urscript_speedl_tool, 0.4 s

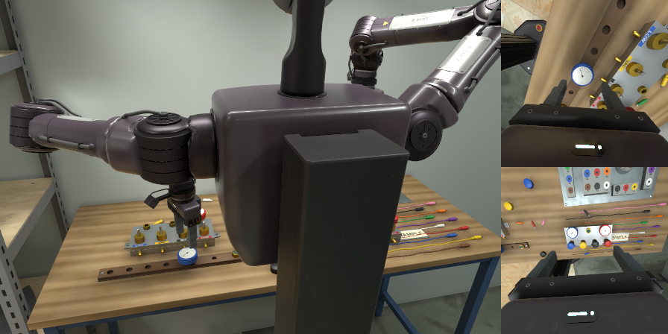R 319 329 971, 0 100 0, 98 0 21, 110. L -173 575 778, 0 100 1, -59 0 81, 68. Base. Camera 673, 0 42 91, 100 -1 0

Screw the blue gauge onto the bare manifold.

speedl(in_tool([0.001, 0.000, 0.000, 0.00, 0.00, 0.00]), a=5) # right
rq_move(0) # right
speedl(in_tool([0.007, -0.009, 0.061, 0.00, 0.00, -0.30]), a=5) # left
rq_move(97) # left
set_base([0.000, 0.000, 0.000])
